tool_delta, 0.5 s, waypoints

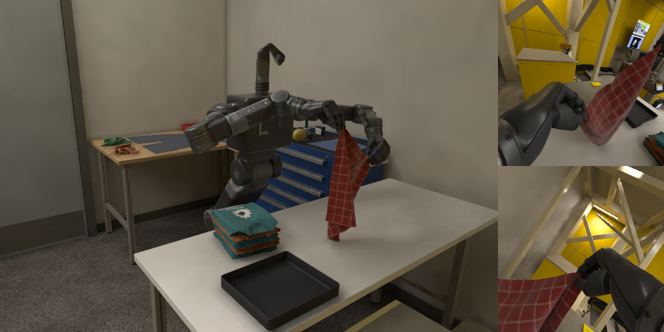R 307 228 1224, 63 71 -32, 59 -70 -39, 0, tips 15 43 123, 21 55 125, 4 50 126, -12 47 122, -28 49 109. L 472 381 1393, -58 63 -51, -53 18 83, 0, tips 15 -45 122, 21 -55 125, 4 -54 124, -13 -51 122, -27 -52 109. Base. Camera 1482, 0 29 96, 100 -2 0

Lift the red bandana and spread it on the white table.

R486482525508484514500t502513495i499491497m500494496r500501500 L505470462522455506501t502491496i499510496m500502499r500500500l500500500 B500500500
